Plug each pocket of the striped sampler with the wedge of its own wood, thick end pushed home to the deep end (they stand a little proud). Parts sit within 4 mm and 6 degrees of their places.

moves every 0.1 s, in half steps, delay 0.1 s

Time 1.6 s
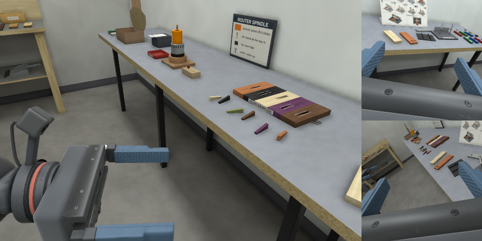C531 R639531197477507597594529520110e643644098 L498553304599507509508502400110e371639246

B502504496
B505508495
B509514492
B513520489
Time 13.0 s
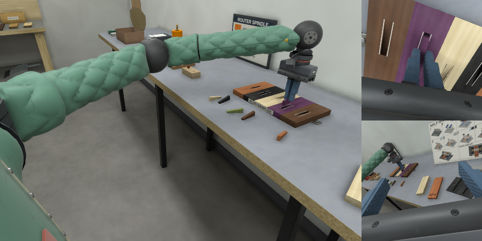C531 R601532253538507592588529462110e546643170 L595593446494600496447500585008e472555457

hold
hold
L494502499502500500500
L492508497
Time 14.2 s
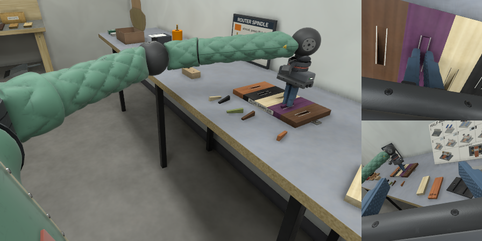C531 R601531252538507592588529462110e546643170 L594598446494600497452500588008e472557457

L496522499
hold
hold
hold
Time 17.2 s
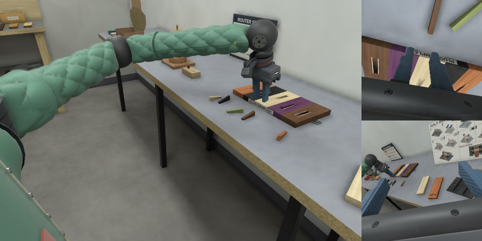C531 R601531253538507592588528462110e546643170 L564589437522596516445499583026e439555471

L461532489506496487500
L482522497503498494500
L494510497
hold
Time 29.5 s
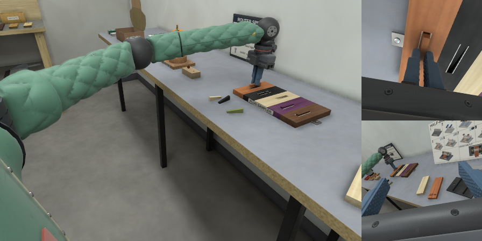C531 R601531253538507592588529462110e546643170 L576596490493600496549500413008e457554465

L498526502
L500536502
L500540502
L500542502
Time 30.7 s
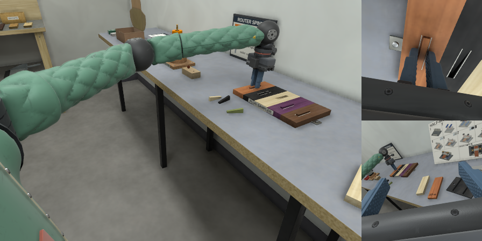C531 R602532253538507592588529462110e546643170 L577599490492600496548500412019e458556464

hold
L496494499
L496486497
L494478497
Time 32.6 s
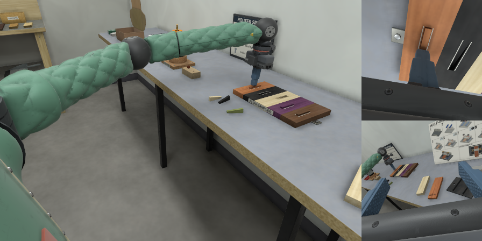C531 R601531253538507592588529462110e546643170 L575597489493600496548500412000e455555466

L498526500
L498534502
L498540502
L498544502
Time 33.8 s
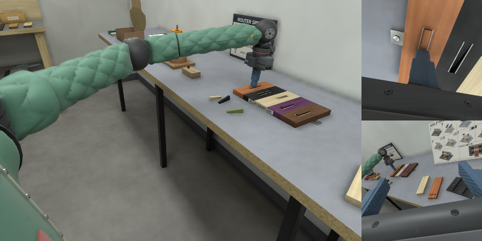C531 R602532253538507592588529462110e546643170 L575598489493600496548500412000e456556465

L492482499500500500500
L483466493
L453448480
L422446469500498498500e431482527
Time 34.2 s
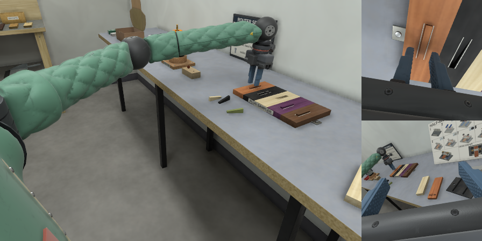C531 R602532253538507592588529462110e546643170 L573594489492600496548500412026e454555466

L397460462500496500500
L386476456498494500500
L382498454498492502500
L386510454498492502500
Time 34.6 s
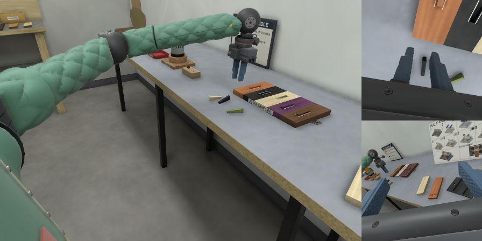C531 R601531253538507592588529462110e545643171 L552587480493600496551500414026e434552473

L401526461
L424534471498496500500
L456532482
L479524492500498502500
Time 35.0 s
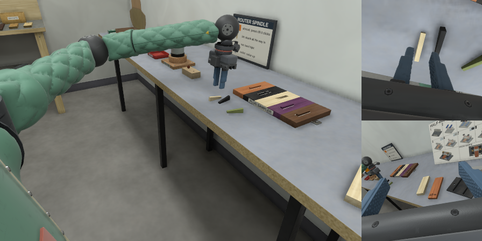C531 R601531253538507592588529462110e545643171 L534593473493600496554500416026e414556476

L494510497
hold
hold
L498498500
hold
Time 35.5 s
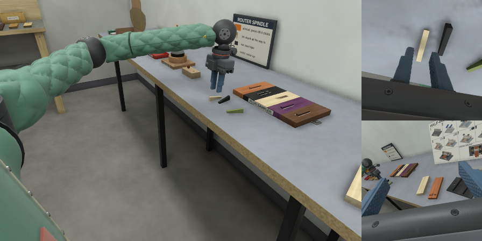C531 R601531253538507592588529462110e545643171 L533595472492600496554500416026e411557477

hold
hold
L500500500
hold
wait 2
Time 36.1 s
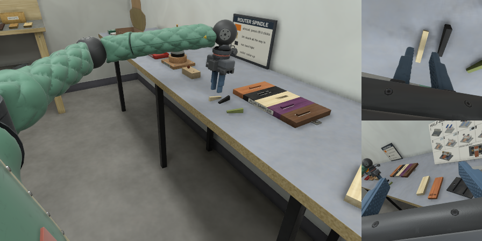C531 R601531253538507592588529462110e545643171 L533595472492600495554500416026e412557477

L498506500498502500500
L498516500
L496524499
L498526500500502500500
L498522500
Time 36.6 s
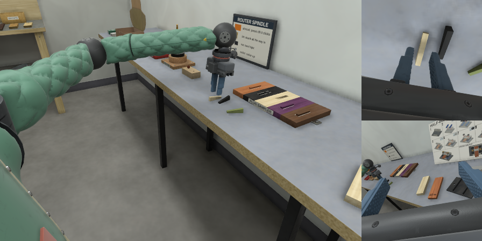C531 R601531253538507592588529462110e545643171 L533599472492600495554500416026e412559477

L498514500
L498508500
hold
L498500500
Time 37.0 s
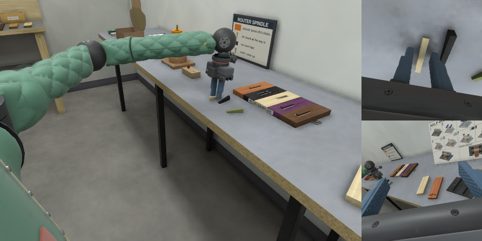C531 R601531253538507592588529462110e545643171 L533602472492600495553500415026e411560477

L498498500500500500474
hold
hold
hold
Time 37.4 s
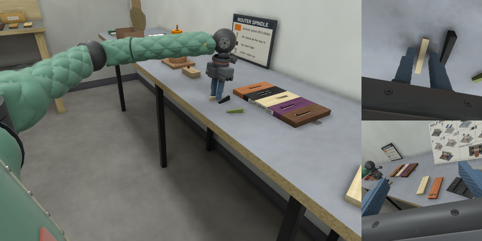C531 R601531253538507592588529462110e545643171 L533603472492600495553500415013e411560477

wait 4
L496496499
hold
hold
hold
L500490500
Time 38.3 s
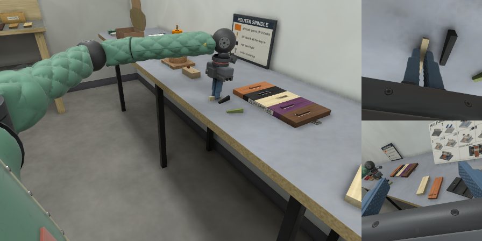C531 R601531253538507592588529462110e545643171 L533603472492600495553500415008e411560477

L502480498500502500500
L515466496500512498500
L529456495498526498500e543482497
L546454494496552497500e556482493
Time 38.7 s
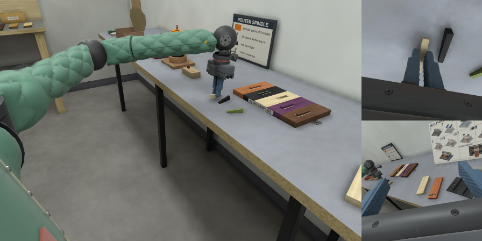C531 R601531253538507592588529462110e545643171 L534599472492600495550500414008e413559476

L556460493495576495500e571484490
L560470492493592495500
L564474493493600495500
L564478491493602495500
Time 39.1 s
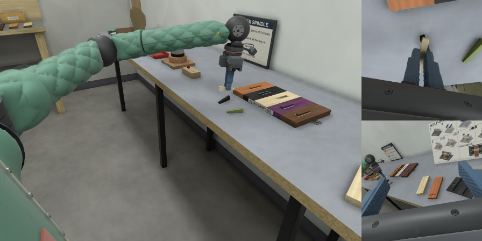C531 R601532253538507592588529462110e546644170 L545592471492600495503495400008e424555475

L566484491493604495500
L566486491493604493500
L566488493493602493500
L566490493493604495500
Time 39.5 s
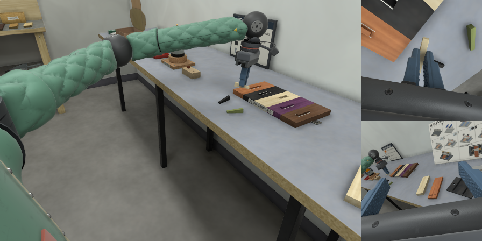C531 R601532253538507592588529462110e546643170 L560588469492600495436491424008e439554471

L568494491493604495500
L568498491493604495500e581494467
L566500493493602495500e579494465
L566500491493602495500e582496461
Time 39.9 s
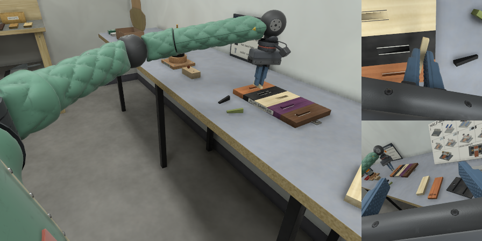C531 R601532253538507592588529462110e546643170 L574588467492600495401492488008e453553466

L564506491493602495500e576502460
L564510493493600493500
L558518494493594495500
L543524495495578495500
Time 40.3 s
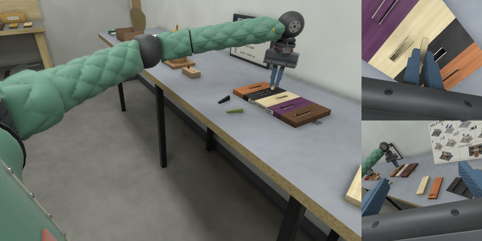C531 R601531253538507592588529462110e546643170 L589589466492600496418496557008e467552459

L529520495496558497500
L514516498498534498500
L504508501498514498500
L498502500
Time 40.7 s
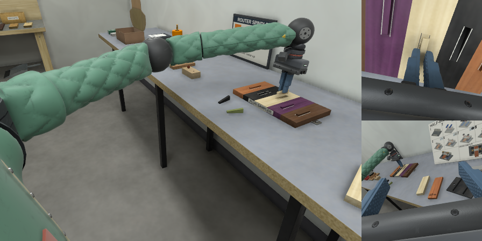C531 R601532253538507592588529462110e546643170 L596594465492600496450500587008e474553455

hold
hold
hold
L498502502
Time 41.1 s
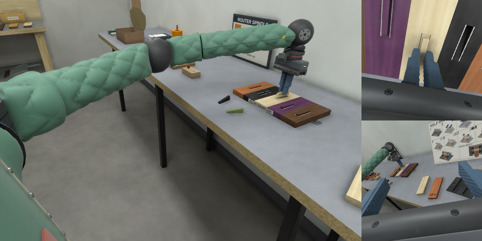C531 R601531253538507592588529462110e546643170 L596595465493600495452501587008e474554455

L497506504502500500500
L498508502
L498508500
L498514500
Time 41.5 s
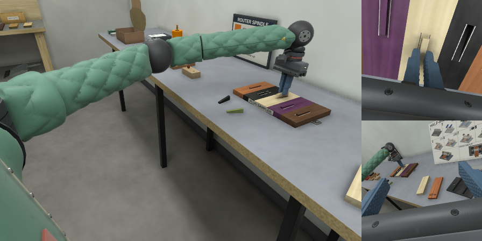C531 R601531253538507592588529462110e546643170 L596596465493600496451500587008e475554455

L500518502
L500524502
L500530502
L500530502
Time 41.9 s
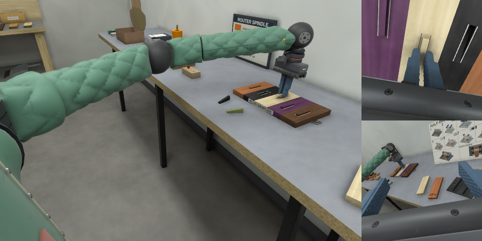C531 R601531252538507592588529462110e546643170 L597597465493600496451500587008e475555455

hold
hold
L498512502
L496500501500500500511
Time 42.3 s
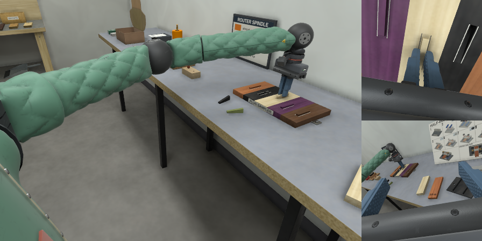C531 R601532253538507592588529462110e546643170 L597598465492600496451500587008e476556454

L496498499
hold
hold
L494490499
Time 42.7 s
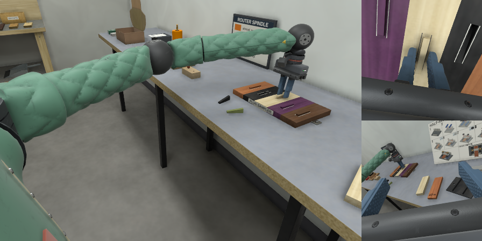C531 R602532253538507592588529462110e546643170 L597598465492600496452499587019e475555455

L494486499
L494482499
L490482496
L487486494
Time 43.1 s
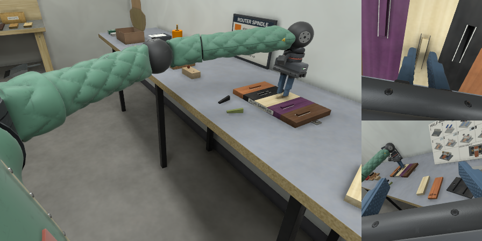C531 R601531253538507592588529462110e546643170 L596596465492600496451499587019e474554455

hold
hold
hold
L496498499500502500481
hold
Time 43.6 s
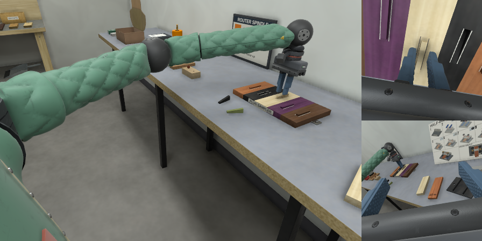C531 R601531253538507592588529462110e546643170 L595595464492600496451500587019e473554456

hold
hold
L498500502
L498506502
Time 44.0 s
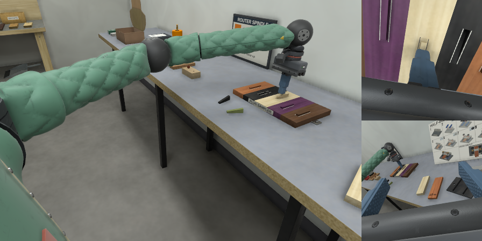C531 R601531253538507592588529462110e546643170 L595595464492600496452499588000e473554456

L498516500
L498524500
L498526500
L498536502
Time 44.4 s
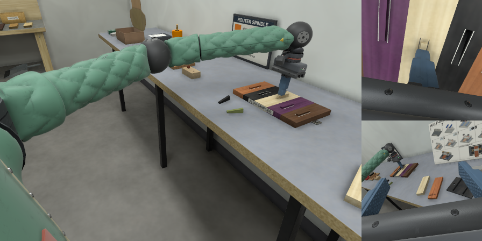C531 R601531253538507592588529462110e546643170 L595596464493600497452499588000e473555456

L498542502
L498544502
L500540502
hold
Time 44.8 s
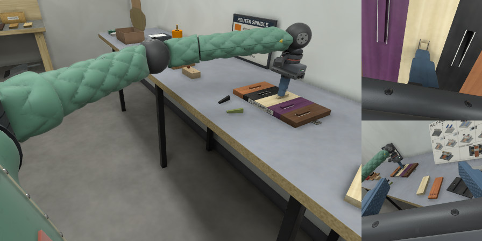C531 R601531252538507592588529462110e546643170 L595597464493600497452499588000e473556456

hold
hold
L500542502
L500546502
hold
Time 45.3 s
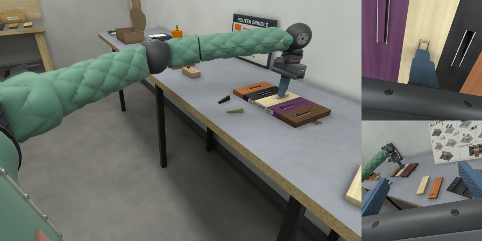C531 R601531252538507592588529462110e546643170 L595597464493600497452499588000e474556456

hold
hold
L500532502
L500516502
L500506502
